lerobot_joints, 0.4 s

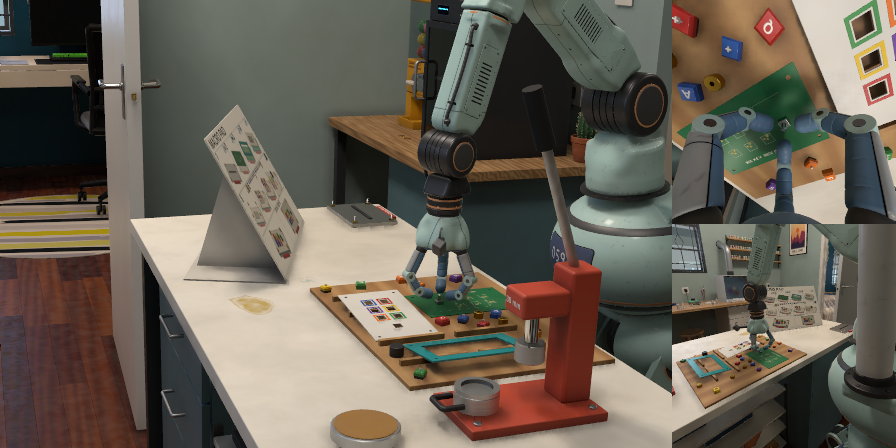R joints -15 34 119 -6 20 80, 390 113 23, -1 -1 -100, 52 -85 0, 27, tips 0 -21 133, 18 11 133, -19 11 133. Torso joints 285. Base. Camera 1094 1587 590, -32 -91 -26, -95 32 2
{"j1.pos": -15.3, "j2.pos": 34.5, "j3.pos": 118.8, "j4.pos": -6.3, "j5.pos": 20.2, "j6.pos": 79.6, "grip.pos": 19, "thumb_x.pos": 0.0, "thumb_y.pos": -21.4, "thumb_z.pos": 132.9, "index_x.pos": 18.2, "index_y.pos": 10.5, "index_z.pos": 132.8, "middle_x.pos": -18.5, "middle_y.pos": 10.9, "middle_z.pos": 132.7, "t1.pos": 285.2, "forward.pos": 0.0, "left.pos": 0.0, "turn_left.pos": 0.0}

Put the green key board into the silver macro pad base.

{"j1.pos": -15.3, "j2.pos": 36.4, "j3.pos": 118.2, "j4.pos": -6.9, "j5.pos": 18.6, "j6.pos": 80.1, "grip.pos": 17, "thumb_x.pos": 0.0, "thumb_y.pos": -18.8, "thumb_z.pos": 132.9, "index_x.pos": 16.2, "index_y.pos": 9.0, "index_z.pos": 132.8, "middle_x.pos": -16.5, "middle_y.pos": 9.5, "middle_z.pos": 132.7, "t1.pos": 285.3, "forward.pos": 0.0, "left.pos": 0.0, "turn_left.pos": 0.0}
